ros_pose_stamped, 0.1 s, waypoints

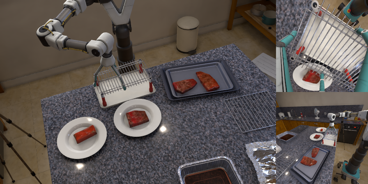R 493 -136 95, 0 -5 -100, -18 98 -5, 175, tips 0 -96 199, 100 58 187, -100 58 188. Base. Camera 1707 -80 1258, -68 6 -73, 16 98 -7
pose: {position: {x: 0.4929, y: -0.1363, z: 0.0947}, orientation: {x: -0.089, y: 0.996, z: -0.023, w: 0.000}}
gripper: {position: 0.1749}
thumb: {thumb_x: 0.0000, thumb_y: -0.0962, thumb_z: 0.1986}
index: {index_x: 0.0997, index_y: 0.0581, index_z: 0.1871}
middle: {middle_x: -0.0995, middle_y: 0.0578, middle_z: 0.1877}
base: {forward: 0.0000, left: 0.0000, turn_left: 0.000}

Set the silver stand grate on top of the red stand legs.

pose: {position: {x: 0.4931, y: -0.1359, z: 0.0929}, orientation: {x: -0.093, y: 0.995, z: -0.026, w: 0.000}}
thumb: {thumb_x: 0.0000, thumb_y: -0.0859, thumb_z: 0.2018}
index: {index_x: 0.0807, index_y: 0.0501, index_z: 0.1952}
middle: {middle_x: -0.0824, middle_y: 0.0505, middle_z: 0.1951}
base: {forward: -0.0001, left: -0.0007, turn_left: 0.000}
